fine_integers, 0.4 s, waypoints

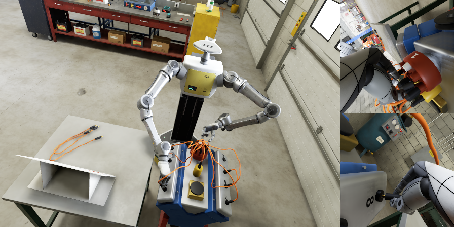R 874 -148 44, 48 -13 -87, 82 42 39, 2, tips 16 37 134, 18 62 136, 7 49 68, -12 47 60. L 494 119 117, 96 -13 -24, 19 96 23, 16, tips 15 -29 134, 16 -75 136, 7 -47 80, -11 -43 71. Base. Camera 1501 -185 1200, -75 0 -66, -12 98 14
87363,-14770,4377,14556,22042,2219,184,1631,3700,13418,1760,6155,13621,704,4852,6803,-1159,4705,6022,49447,11868,11662,3360,17871,708,1611,1498,-2856,13377,1614,-7478,13627,700,-4696,7988,-1107,-4317,7092,0,0,0

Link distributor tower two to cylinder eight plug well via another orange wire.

87390,-14718,4347,14568,22040,2226,0,2130,7395,11621,2471,2400,11553,699,4796,6830,-1109,4644,6036,49523,11516,11599,3203,18404,2629,1628,1468,-2778,13380,1593,-7470,13625,695,-4696,7996,-1106,-4317,7101,2,11,-1
